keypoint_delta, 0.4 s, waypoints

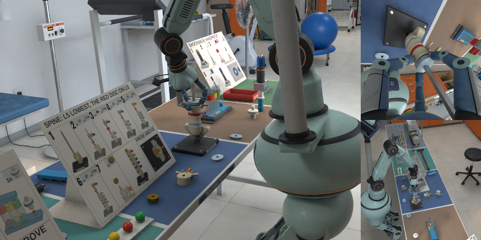R 21 419 1405, 27 89 37, 52 -45 73, 42, tips 0 -25 145, 29 13 146, -27 12 145. Base. Camera 590, -2 32 95, 100 5 0

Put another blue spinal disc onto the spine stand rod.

R501500500497502497501498503t500494501i498502500m501503500 B500500500
